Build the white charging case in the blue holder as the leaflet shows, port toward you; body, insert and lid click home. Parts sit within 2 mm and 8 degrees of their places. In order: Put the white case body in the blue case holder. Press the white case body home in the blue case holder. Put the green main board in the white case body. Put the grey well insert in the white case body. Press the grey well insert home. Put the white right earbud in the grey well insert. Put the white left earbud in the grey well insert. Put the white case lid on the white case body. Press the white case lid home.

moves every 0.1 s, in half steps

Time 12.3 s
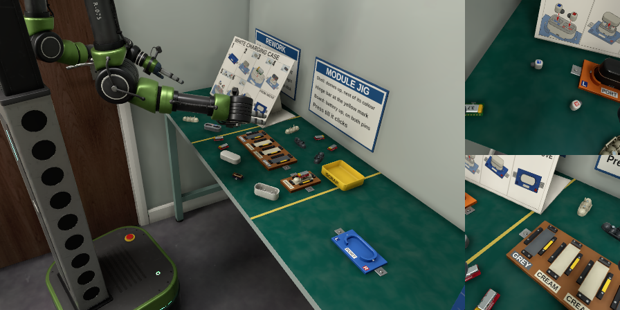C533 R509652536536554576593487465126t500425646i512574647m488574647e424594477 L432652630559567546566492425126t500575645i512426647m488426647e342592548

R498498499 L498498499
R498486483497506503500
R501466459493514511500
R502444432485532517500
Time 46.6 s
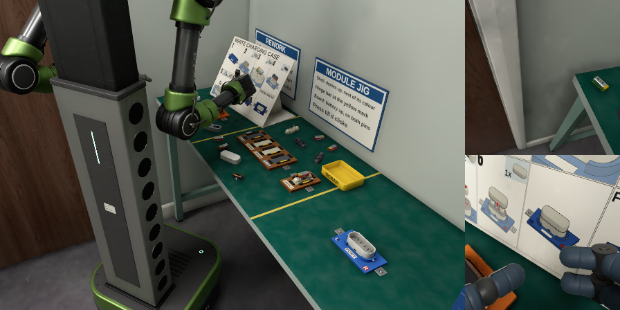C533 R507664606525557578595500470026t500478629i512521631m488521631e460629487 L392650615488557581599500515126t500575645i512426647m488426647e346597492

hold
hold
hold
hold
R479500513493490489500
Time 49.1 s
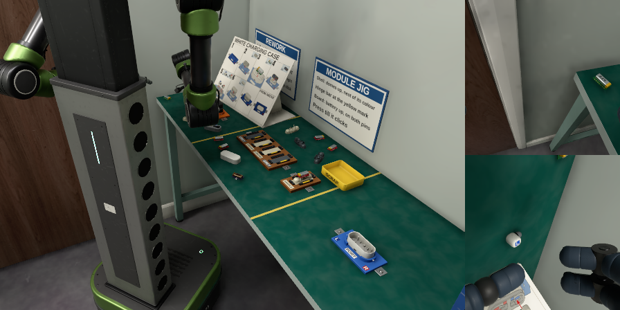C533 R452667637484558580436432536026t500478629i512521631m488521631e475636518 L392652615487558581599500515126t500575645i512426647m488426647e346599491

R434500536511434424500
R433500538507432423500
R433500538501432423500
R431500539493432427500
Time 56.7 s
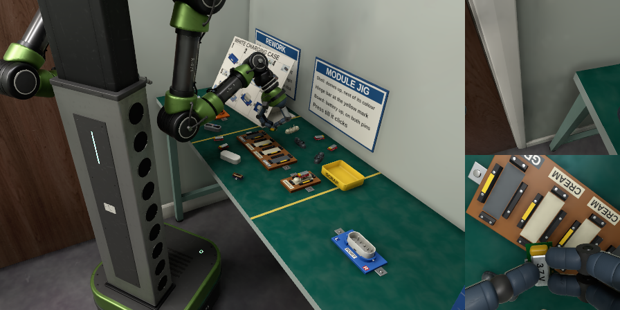C533 R539664538506600494410508543005t500489629i512511631m488511631e459633493 L392652615488557581599500515126t500575645i512426647m488426647e346599491

R593504349483564470500
R590502346485568475500
R586500345488570477500
R581498344491574480500
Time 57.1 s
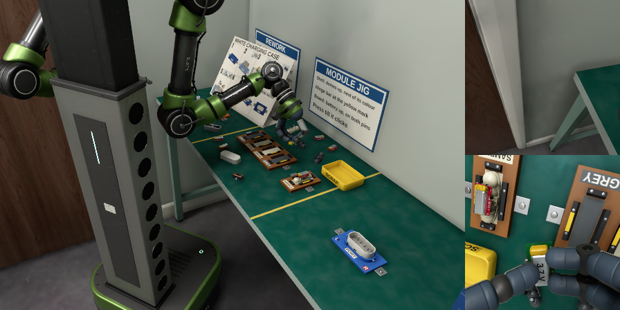C533 R553664513514598483433522571005t500489629i512511631m488511631e457634500 L392652615488557581599500515126t500575645i512426647m488426647e346599491

R577498343495576481500
R574498341500580484500
R571496341504580485500
R567494340506582487500
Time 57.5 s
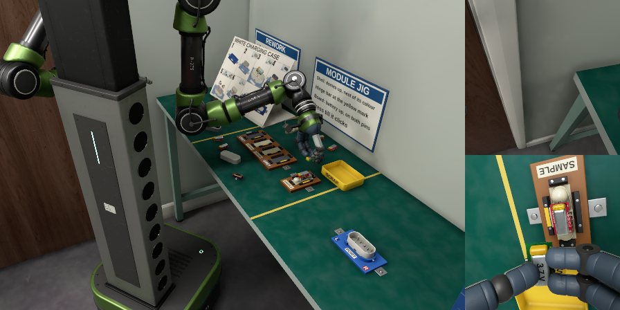C533 R565663489514597478470525592005t500489629i512511631m488511631e467636509 L392652615488557581599500515126t500575645i512426647m488426647e346599491

R564494340509584489500
R561492340509584492500
R559490339512584495500
R557488339512584495500
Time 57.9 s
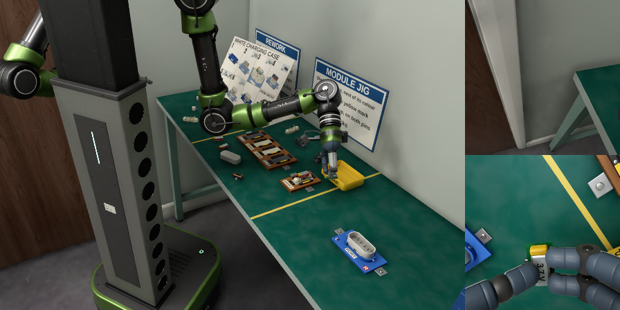C533 R574662464508598479516519597005t500489629i512511631m488511631e488636509 L392652615488557581599500515126t500575645i512426647m488426647e346599491

R555488338515584494500
R554488340515584494500
R554490340517582496500
R553496344517578496500
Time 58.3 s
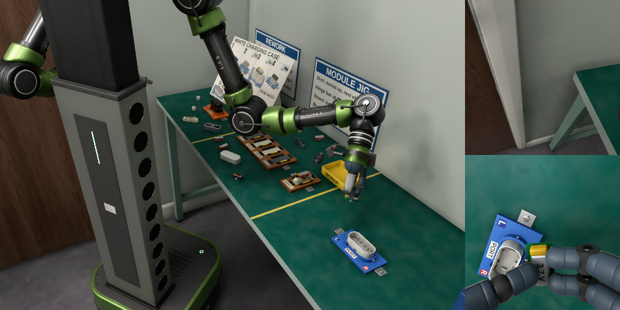C533 R584661439503599486558510581005t500489629i512511631m488511631e512629496 L392652614488557581599500515126t500575645i512426647m488426647e346599491

R545514356515572497500
R532540376515566497500
R511560411517558498500
R489572444516548500500
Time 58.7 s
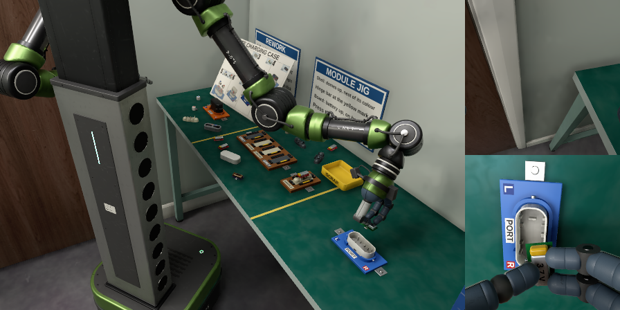C533 R589668419500600495583503556005t500489629i512511631m488511631e529615479 L393652614488557581599500515126t500575645i512426647m488426647e346599491

R479560475513534500500
R481538492
R490516500
hold
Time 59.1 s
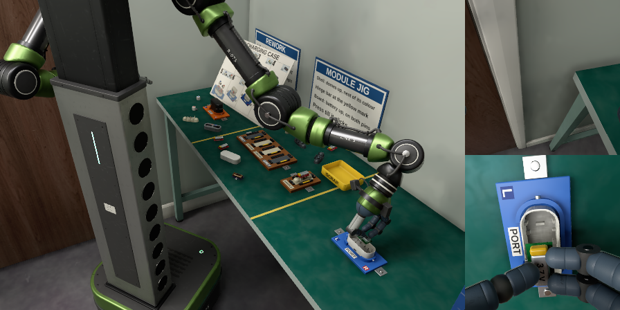C533 R586674417500600500589500546005t500489629i512511631m488511631e531611474 L392652614487557581599500515126t500575645i512426647m488426647e346599491

hold
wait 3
R497498503
R496498505
hold
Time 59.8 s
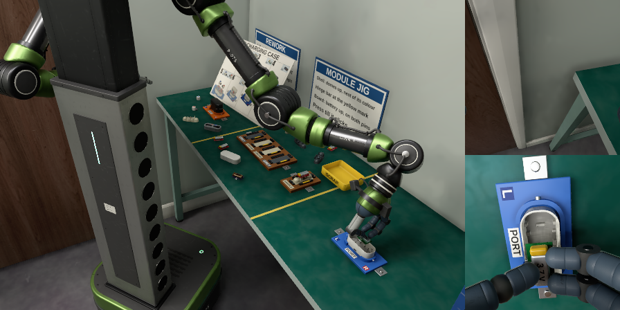C533 R586675418500600500589501546005t500489629i512511631m488511631e531611474 L392652614487557581599500515126t500575645i512426647m488426647e346599491

hold
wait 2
R500500503
R500504503500502497500
R500508503
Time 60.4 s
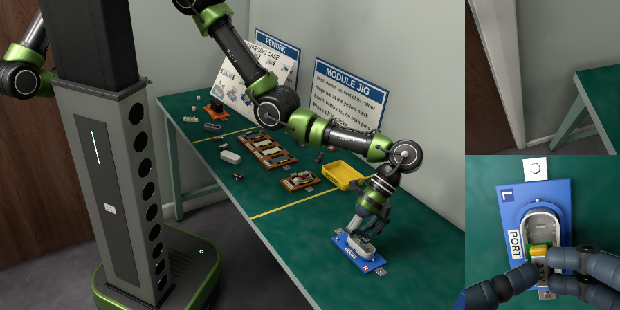C533 R586675418500600500589500546005t500489629i512511631m488511631e531611474 L392652614487557581599500515126t500575645i512426647m488426647e346599491

R500512503
R500512503
R499514502
R499514502
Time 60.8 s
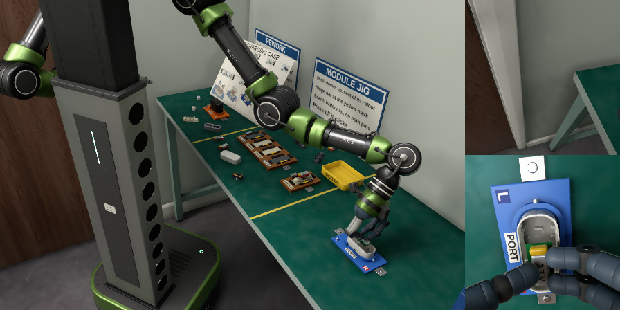C533 R586677418501600499589500545005t500489629i512511631m488511631e531611474 L392652614487557581599500515126t500575645i512426647m488426647e346599491

R499514502
R499514502
R499514502
R499510502
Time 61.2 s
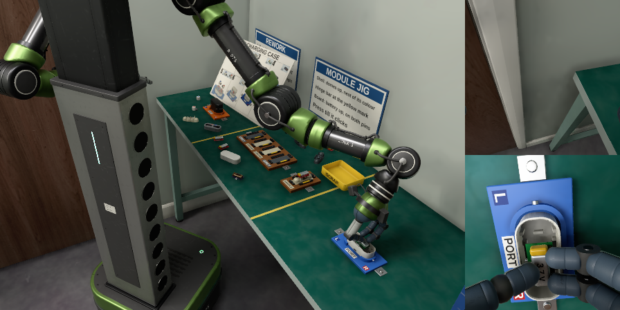C533 R586680418501600500589500545005t500489629i512511631m488511631e531611474 L392652614487557581599500515126t500575645i512426647m488426647e346599491

hold
hold
hold
Rt500507496i500494497m500494497
Rt500503499i500498499m500498499
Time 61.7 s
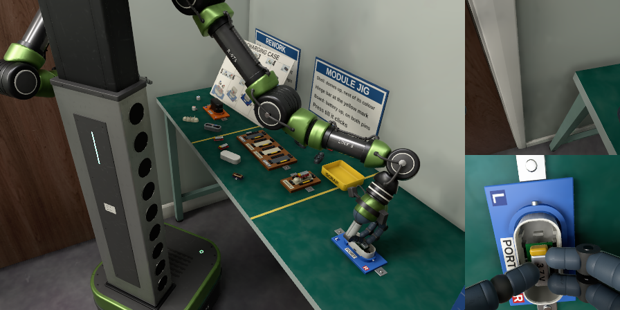C533 R586681418501600499589500545005t500489629i512511631m488511631e531611474 L392652614487557581599500515126t500575645i512426647m488426647e346599491

Rt500499500i500501500m500501500
Rt500498500i500502500m500502500
Rt500496500i500504500m500504500
hold
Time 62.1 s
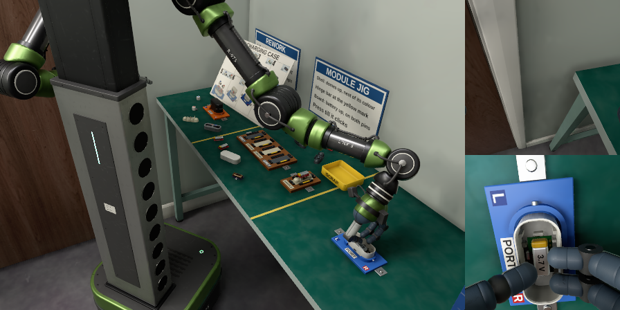C533 R586681418501600499589500545010t500487629i512513631m488513631e531611474 L392652614487557581599500515126t500575645i512426647m488426647e346599491

Rt500497500
hold
hold
R499488502
R499478502
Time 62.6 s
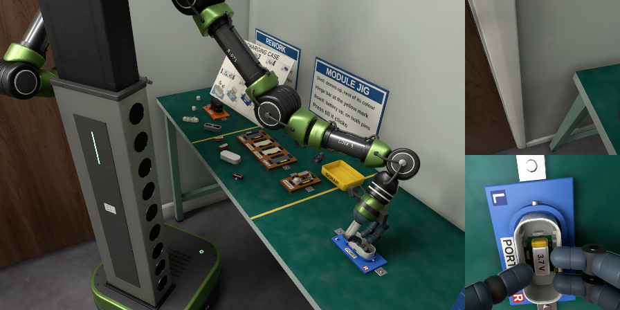C533 R586680418501600499589500545013t500484629i512515631m488515631e531611474 L392652614487557581599500515126t500575645i512426647m488426647e346599491

R499468502
R499466502
R499474502
hold
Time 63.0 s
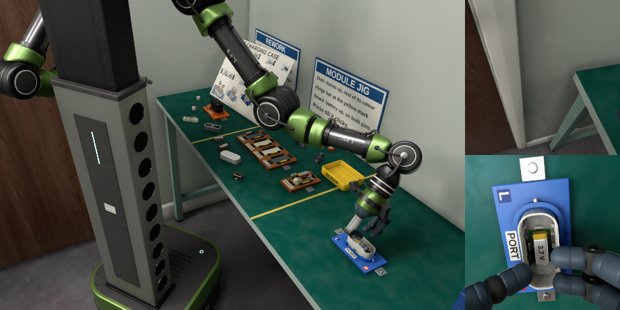C533 R586675418501600499589499545013t500484629i512515631m488515631e530611474 L392652614487557581599500515126t500575645i512426647m488426647e346599491

hold
hold
hold
R499482504492498488500t500492500i500508499m500508499
R497468510482496475500t500486500i500514499m500514499
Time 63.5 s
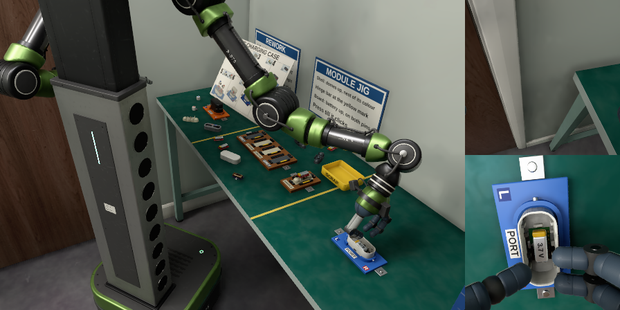C533 R587674418503600498589498546020t500481629i512518630m488518631e530612475 L392652614487557581599500515126t500575645i512426647m488426647e346599491

R487458528477490465500t500487500i500513500
R475458552474484463500
R464466585471474466500m500504500
R454476613467464471500
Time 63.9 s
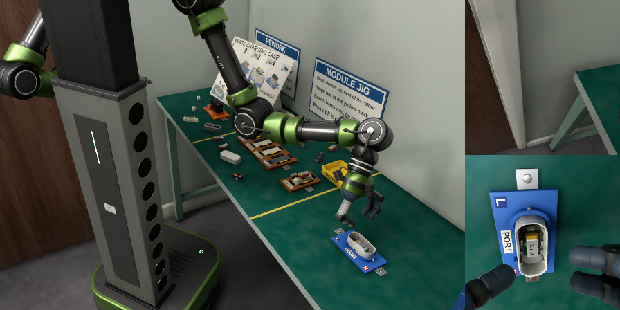C533 R584668426524596485583488555041t500470629i512528631m488528630e515625486 L392652614487557581599500516126t500575645i512426647m488426647e346599491

R451486638467454478500
R450494656466446485500
R454496664468442492500
R457498666467440496500
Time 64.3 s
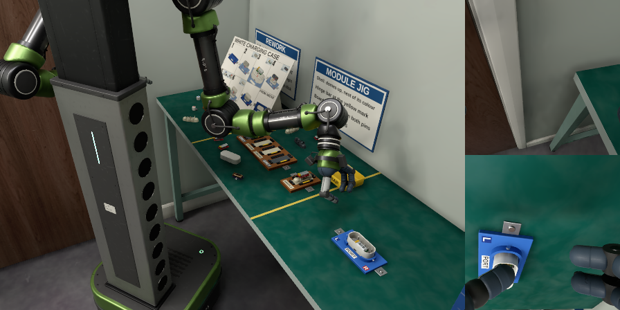C533 R577667450537590476563495578042t500470629i512529631m488529630e491635505 L392652615487557581599500516126t500575645i512426647m488426647e346599491

R460498666470438502500
R460500666469438506500
R459500663471436510500
R458500662472436516500
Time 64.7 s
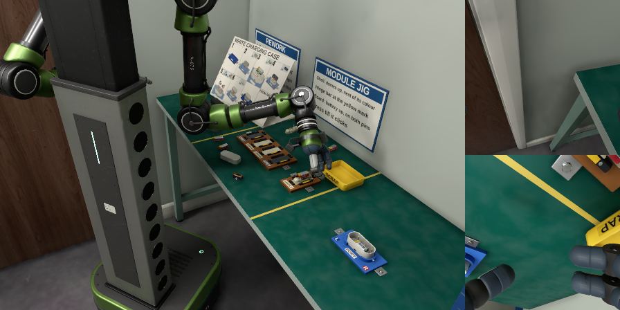C533 R570667476543587475532511594042t500470629i512529631m488529630e470636511 L392652615487557581599500516126t500575645i512426647m488426647e346599491

R453500658475434521500
R450500653477434525500
R445500646479432529500
R441500641478428533500
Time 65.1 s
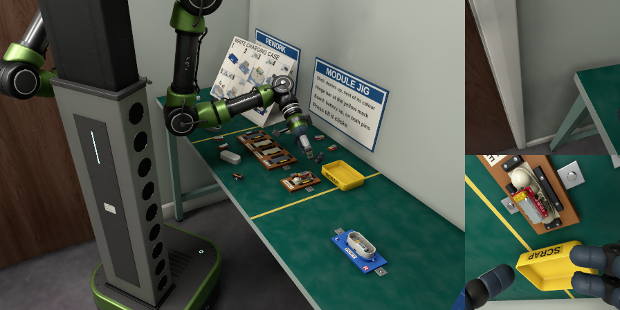C533 R562666501539589478494526596042t500470629i512529631m488529630e459635506 L392652615487557581599500515126t500575645i512426647m488426647e346599491

R437500634478426536500
R433500626478424539500
R431500616480422540500
R428500607480418540500
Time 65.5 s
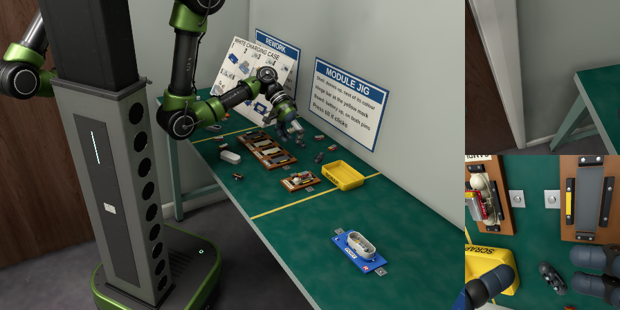C533 R551666520529594480451532581042t500470629i512529631m488529630e457634497 L392652615487557581599500515126t500575645i512426647m488426647e346599491

R426502600480416540500
R425502594481414539500
R423502587482414537500
R422500583484412536500
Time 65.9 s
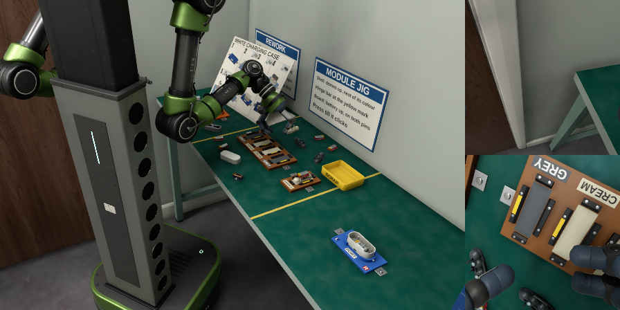C533 R539666535518596481414525545042t500470629i512529631m488529630e459633490 L392652615487557581599500515126t500575645i512426647m488426647e346599491

R420500579485410534500
R417500579487408531500
R414502577492408529500
R408502577496408527500
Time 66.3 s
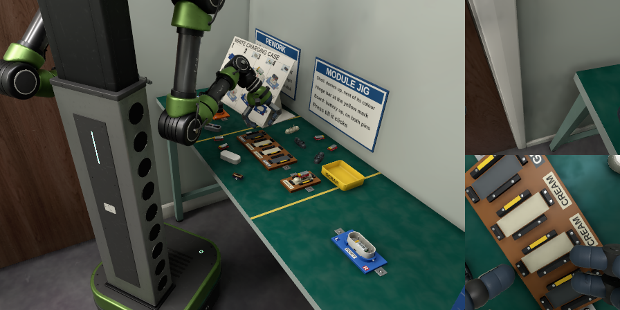C533 R526666548512597481401511496042t500470629i512529631m488529630e462632484 L392652615487557581599500515126t500575645i512426647m488426647e346599491

R401502577500408526500
R395502577502410523500
R390500581508412519500
R385502584512414520500
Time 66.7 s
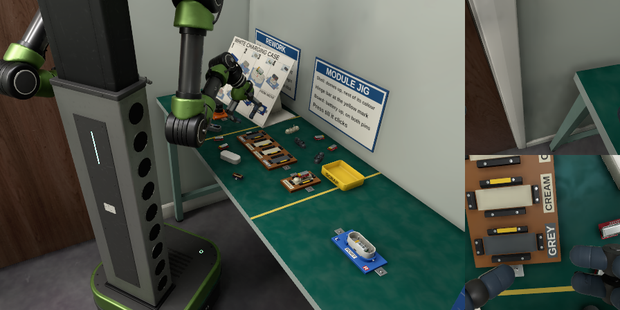C533 R510666560509599487414501449042t500470629i512529631m488529630e467630478 L392652615487557581599500515126t500575645i512426647m488426647e346599491

R378504586516418518500
R374508588519422518500
R374524591517428517500
R381544586513436516500
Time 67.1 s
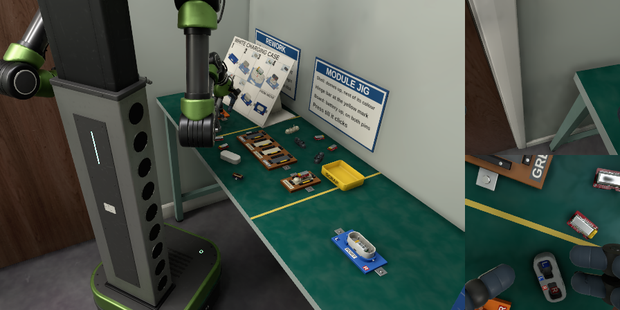C533 R490668574504600498443501418042t500470629i512529631m488529630e476630476 L392652615487557581599500515126t500575645i512426647m488426647e346599491

R407568566505450512500
R437578542498466509500
R467564522495482506500
hold
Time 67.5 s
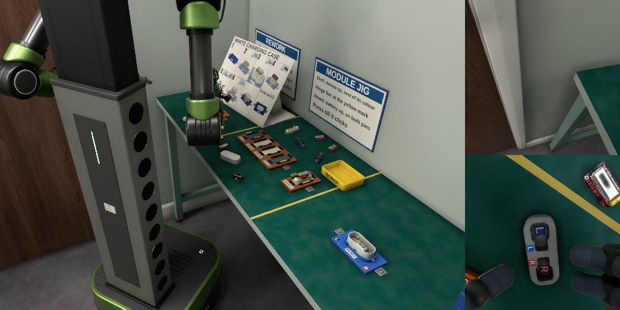C533 R480679581500600498459498409042t500470629i512529631m488529630e479632480 L392652615487557581599500515126t500575645i512426647m488426647e346599491

hold
hold
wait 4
R500502500
hold
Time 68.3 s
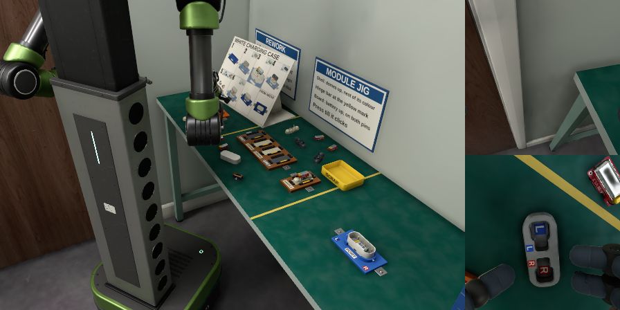C533 R480680581499600498460498409042t500470629i512529631m488529630e479632481 L392652615487557581599500515126t500575645i512426647m488426647e346599491

hold
hold
R500518497
R500536497
R498546496
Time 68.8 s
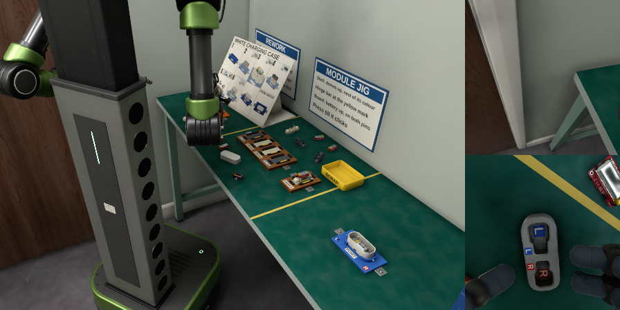C533 R479682581499600498459498409042t500470629i512529631m488529630e479632480 L392652615488557581599500515126t500575645i512426647m488426647e346599491

R500542497
R498528499
R500516500
hold
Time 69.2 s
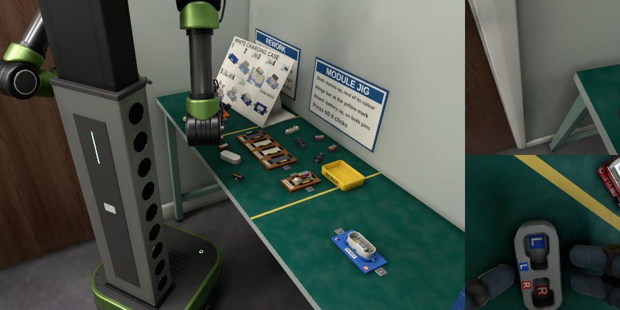C533 R479688580499600498460498409042t500470629i512529631m488529630e480631480 L392652615487557581599500515126t500575645i512426647m488426647e346599491

Rt500504500i500496500m500496500
Rt500512500i500488500m500488500
Rt500512500i500488500
Rt500512500i500488500m500488500
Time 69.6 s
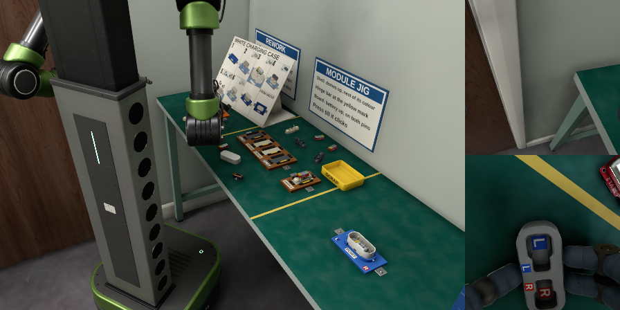C533 R479688580499600498460498409027t500478630i512522631m488522631e479631480 L392652615487557581599500515126t500575645i512426647m488426647e346599491

Rt500501498i500500499m500500499
Rt500504496i500498497m500498498
Rt500508493i500495495m500496496
Rm500495497
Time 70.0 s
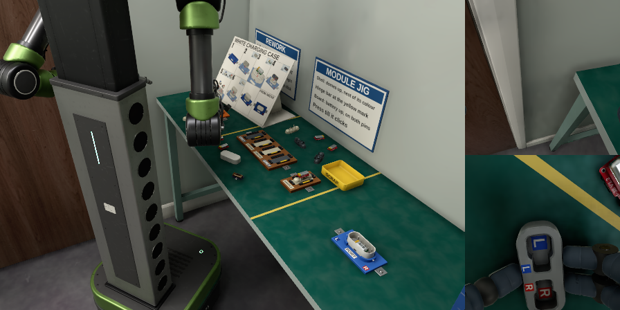C533 R479688580499600498460498409027t500478629i512522630m488522631e479631480 L392652615488557581599500515126t500575645i512426647m488426647e346599491

Rt500508496i500493497m500493497
Ri500493498
hold
hold
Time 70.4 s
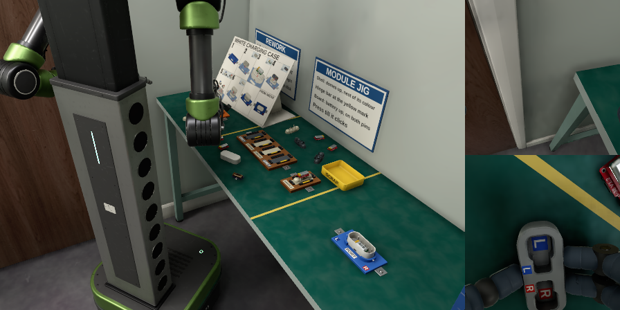C533 R479688580499600498460498409026t500479628i512522630m488522630e479631480 L392652615488557581599500515126t500575645i512426647m488426647e346599491

R505468507500502500500
R512436510500506500500
R528392510506518502500
R545370498512530505500
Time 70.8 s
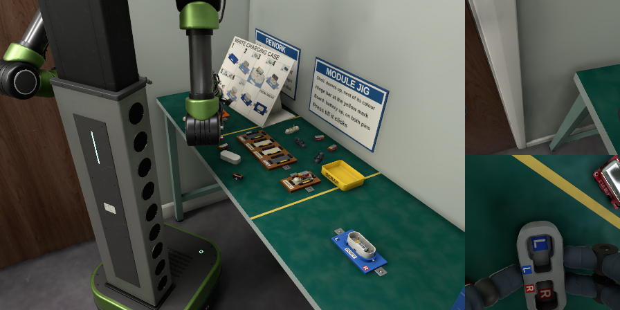C533 R481680581499600498457498410026t500479628i512522630m488522630e479632481 L392652615487557581599500515126t500575645i512426647m488426647e346599491

R570374472512546505500
R591396440506558505500
R607436417495568503500
R614468405487576503500
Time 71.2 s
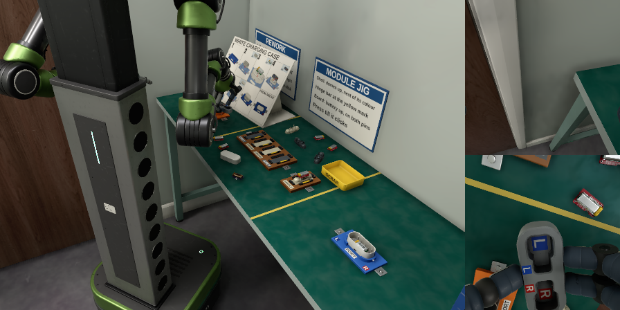C533 R494662575496600504433500426026t500479628i512522630m488522630e472631478 L392652615488557581599500515126t500575645i512426647m488426647e346599491

R613492404482582503500
R610504404480586502500
R606508408483590499500
R602508410485592496500t500507498
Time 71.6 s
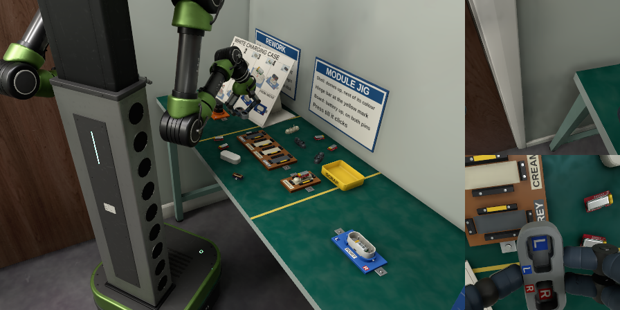C533 R511661559494600497407494463026t500479628i512522630m488522630e463631481 L392652615488557581599500515126t500575645i512426647m488426647e346599491

R596508411488594493500
R592508413490594490500
R589508413494596485500
R587506413497596482500
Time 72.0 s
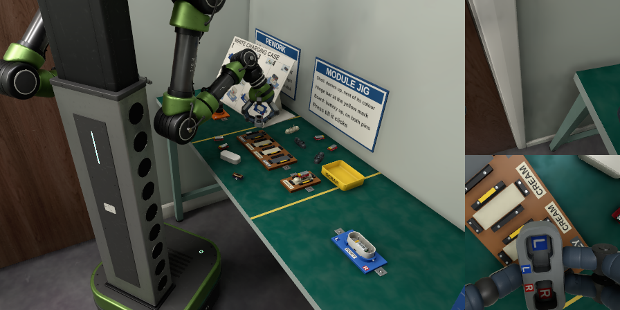C533 R526662545496600495401497514026t500478629i512521630m488522630e458632488 L392652615488557581599500515126t500575645i512426647m488426647e346599491

R585506412499594479500
R582504409502594476500
R583504405503592471500
R583504402505590468500
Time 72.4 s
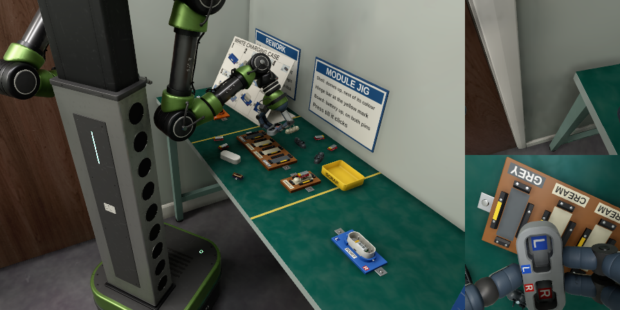C533 R539663531506600496422507562026t500478629i512521630m488522630e456633495 L392652615488557581599500515126t500575645i512426647m488426647e346599491

R583504395505586465500
R584504388508584462500
R585504381509580461500
R586504374509576461500
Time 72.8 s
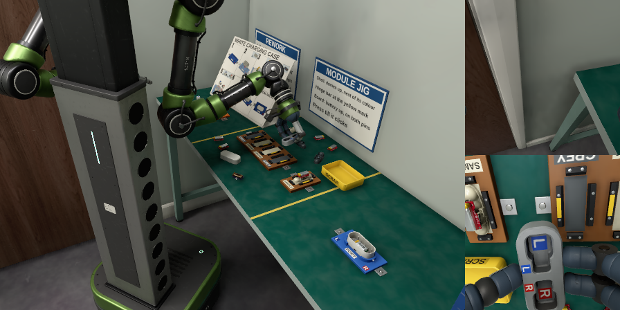C533 R553663514523597495460514591026t500478629i512521630m488522630e457634502 L392652615488557581599500515126t500575645i512426647m488426647e346599491

R585502365510572462500
R584502359510568462500
R579500353514564465500
R575500349515562466500
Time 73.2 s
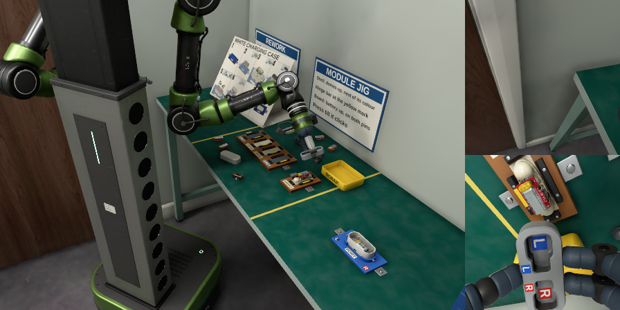C533 R567663493539592490500511599026t500478629i512521630m488522630e462635509 L392652615488557581599500515126t500575645i512426647m488426647e346599491

R570498342517562470500
R565496339517562476500
R560494335518560481500
R556494334521560487500
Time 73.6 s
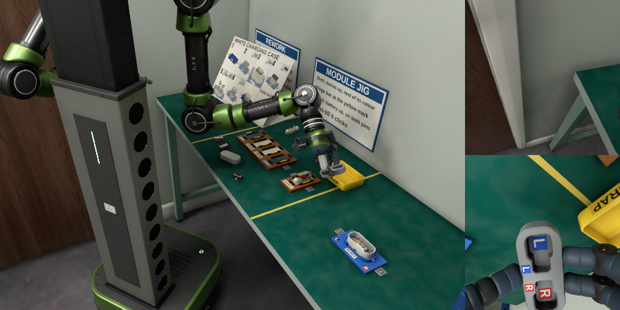C533 R578663468547587484534499594026t500478629i512521630m488522630e476637511 L392652615488557581599500515126t500575645i512426647m488426647e346599491

R552494333524562493500
R547492332526562500500
R545494335526562509500
R540500341529558518500
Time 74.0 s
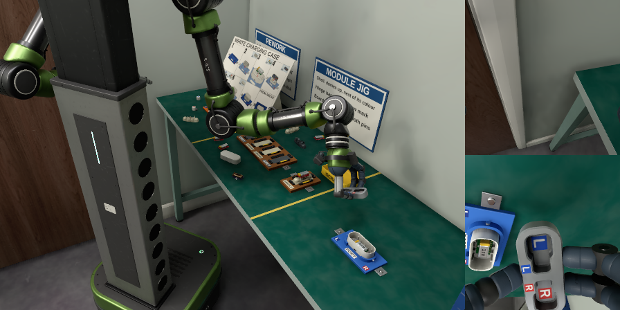C533 R586662441543588481563486577026t500478629i512521630m488522630e498634500 L392652615488557581599500515126t500575645i512426647m488426647e346599491

R533516365531552528500
R525530391532542537500
R512542425531532544500
R501548452530524543500
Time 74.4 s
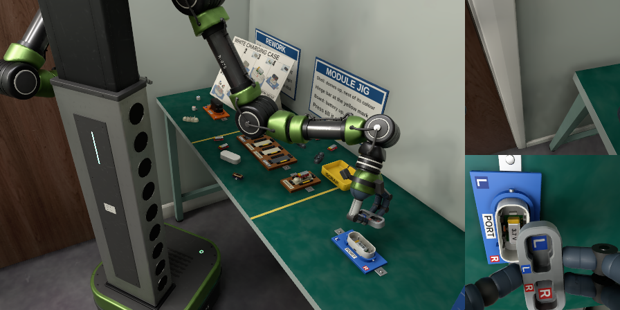C533 R590667421522597489582488556026t500478629i512521630m488522630e520622483 L392652614488557581599500515126t500575645i512426647m488426647e346599491

R485560475526520534500
R475566487521516522500
R475552495
R483530499
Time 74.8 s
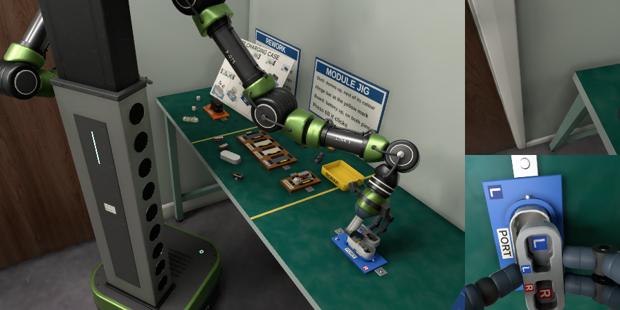C533 R587677418506600500589495546026t500478629i512521630m488522630e529613475 L392652614487557581599500515126t500575645i512426647m488426647e346599491

R492510501503502500500
hold
hold
hold
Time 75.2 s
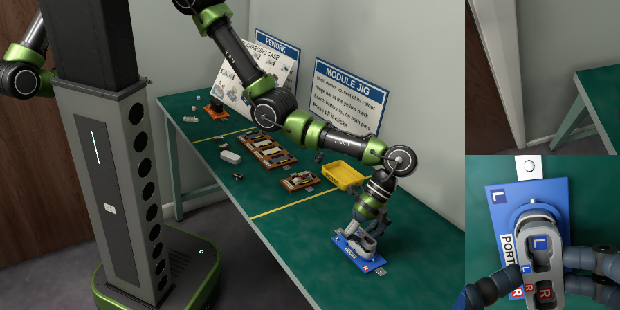C533 R586678418506600502589494545026t500478629i512521630m488522630e529613474 L392652614487557581599500515126t500575645i512426647m488426647e346599491

R499500502499500502500
R497502500497500503500
R497504500498500506500
R497508500
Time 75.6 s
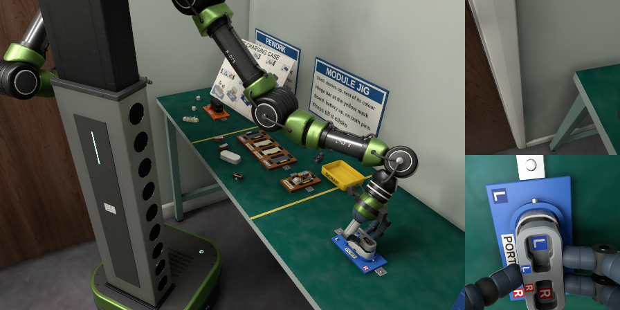C533 R586679418504600501589496545026t500478629i512521630m488522630e529612474 L392652614487557581599500515126t500575645i512426647m488426647e346599491

R499510502
R499510502
R499510502
R499508502
